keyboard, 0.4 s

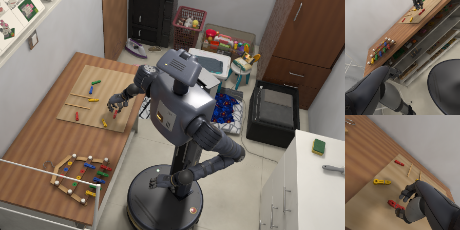R -177 1570 1396, -1 100 -1, -98 -1 18, 24, tips 15 28 125, 21 66 125, 3 66 125, -11 48 115, -21 39 60. L 129 1587 898, 0 100 0, 94 0 -35, 96, tips 15 12 123, 21 -106 124, 4 -106 125, -13 -107 122, -28 -104 102. Base. Camera 1622, 8 74 66, 99 -11 0

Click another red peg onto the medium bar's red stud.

R> f2 w1
